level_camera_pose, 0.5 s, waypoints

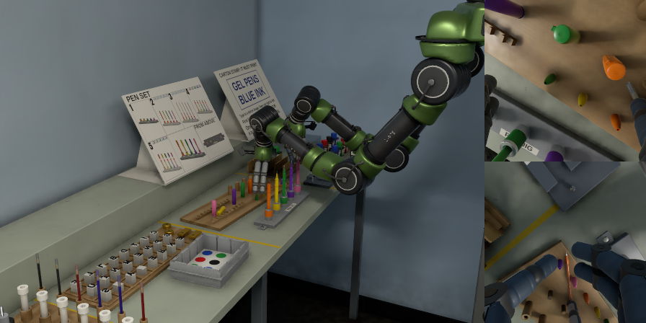R 185 594 1908, 2 100 -3, 50 -3 -87, 14, tips 0 -16 146, 12 15 147, -12 16 147. L 60 646 1767, -8 97 -23, 12 24 96, 126, tips 0 75 145, 12 -74 147, -12 -74 147. Base. Camera 1545, 0 30 95, 100 0 0
R546648727502600497550497413014t500500500i500500500m500500500 L515661692492597477512524596126t500500500i500500500m500500500 B500500500

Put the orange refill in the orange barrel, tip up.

R546648727502600497550497413015i500501500 L512660691492597476512525596126i500500499
